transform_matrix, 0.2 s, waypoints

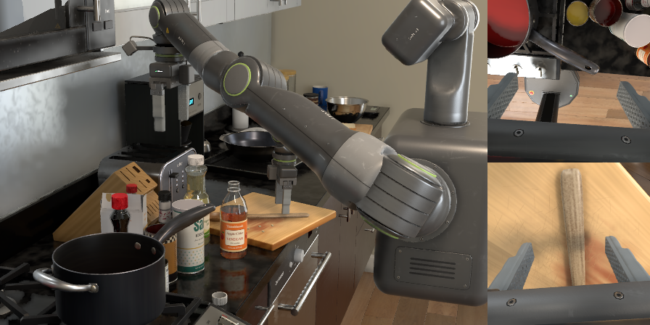R 510 -651 46, 3 1 -100, -47 89 0, 79. L 602 -110 390, -1 0 -100, 0 -100 0, 110. Camera -4 1257 706, 30 -92 -26, -95 -32 1
right matrix: -0.885 -0.466 0.029 0.510 -0.465 0.885 0.012 -0.651 -0.031 -0.003 -1.000 0.046; gripper: 0.079
left matrix: 1.000 0.000 -0.005 0.602 0.000 -1.000 0.004 -0.110 -0.005 -0.004 -1.000 0.390; gripper: 0.110

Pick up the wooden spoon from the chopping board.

right matrix: -0.882 -0.470 0.029 0.510 -0.470 0.883 0.021 -0.642 -0.036 0.005 -0.999 0.044; gripper: 0.039
left matrix: 1.000 0.000 -0.003 0.602 0.000 -1.000 0.003 -0.111 -0.003 -0.003 -1.000 0.390
